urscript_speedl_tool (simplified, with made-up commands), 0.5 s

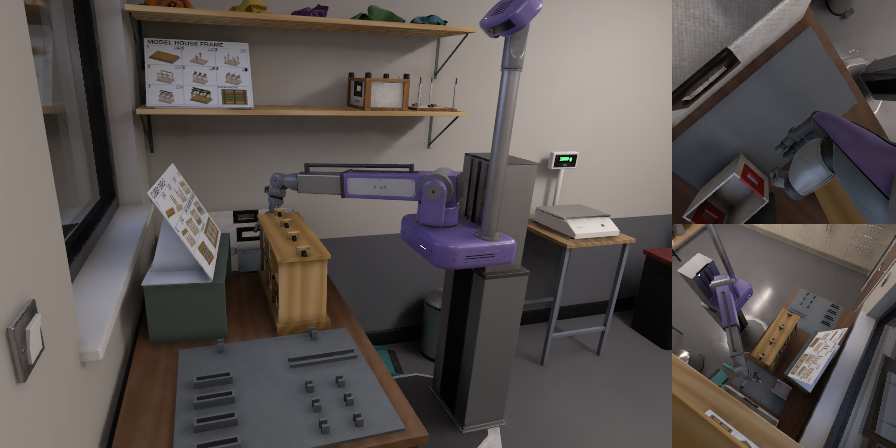R -299 622 1750, -70 59 -39, 57 80 19, 18, tips 15 31 122, 23 64 123, 6 64 123, -8 31 78, -18 32 70. Base. Camera 757, 1 31 95, 100 -3 0

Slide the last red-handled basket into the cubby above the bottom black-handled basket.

speedl(in_tool([-0.025, -0.065, 0.119, -0.66, 0.17, 0.04]), a=5)
rq_move(206)
set_thumb([0.000, 0.000, 0.000])
set_index([0.000, 0.000, 0.000])
set_middle([0.000, 0.000, 0.000])
set_ring([0.000, 0.000, 0.000])
set_little([0.000, 0.000, 0.000])
set_base([0.000, 0.000, 0.000])
